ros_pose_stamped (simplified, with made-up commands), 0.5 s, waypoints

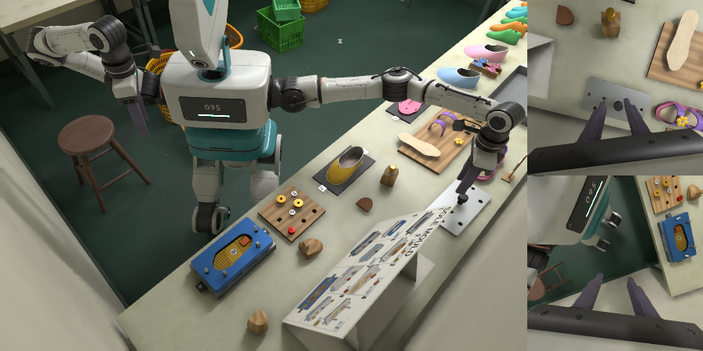R 300 -150 309, 0 0 -100, 94 35 0, 57. L 269 754 104, 0 -1 -100, -96 28 0, 42. Base. Camera 971 274 954, -62 -10 -77, -11 99 -4
right_pose: {position: {x: 0.2995, y: -0.1502, z: 0.3091}, orientation: {x: 0.570, y: 0.822, z: 0.000, w: 0.001}}
right_gripper: {position: 0.0575}
left_pose: {position: {x: 0.2688, y: 0.7537, z: 0.1042}, orientation: {x: 0.598, y: -0.801, z: 0.003, w: 0.002}}
left_gripper: {position: 0.0415}
base: {forward: 0.0000, left: 0.0000, turn_left: 0.000}

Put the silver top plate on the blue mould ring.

right_pose: {position: {x: 0.2996, y: -0.1503, z: 0.3090}, orientation: {x: 0.570, y: 0.822, z: -0.001, w: 0.001}}
left_pose: {position: {x: 0.2719, y: 0.7814, z: 0.0708}, orientation: {x: 0.625, y: -0.781, z: 0.000, w: -0.001}}
base: {forward: 0.0003, left: 0.0000, turn_left: 0.000}
